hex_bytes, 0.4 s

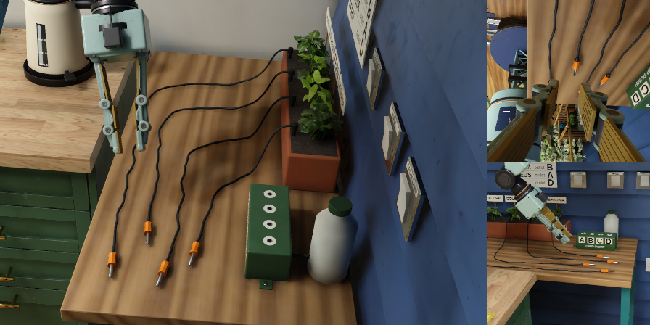R -173 686 998, 17 78 -60, 98 -16 6, 32. Camera 843, 4 59 81, 100 -7 0

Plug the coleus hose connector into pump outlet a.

8C38CCBB98AF7206DCD1A
